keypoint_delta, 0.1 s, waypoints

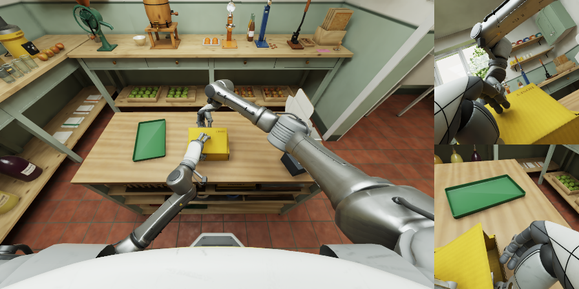R -64 565 541, 0 87 -50, -77 32 56, 28, tips 15 30 134, 24 74 135, 6 74 136, -12 74 131. L -53 576 430, 32 68 66, -7 71 -70, 79, tips 11 -3 134, 26 -98 136, 7 -98 135, -11 -43 71. Base. Head 0 52. Camera 1474, 0 79 61, 100 0 0

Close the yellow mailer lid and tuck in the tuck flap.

R501510505501498497495502503t500498500i501500500m500500500r500500500 L504498511492509480492523492t500500500i500500500m499498501r500500500 B500500500 E500499
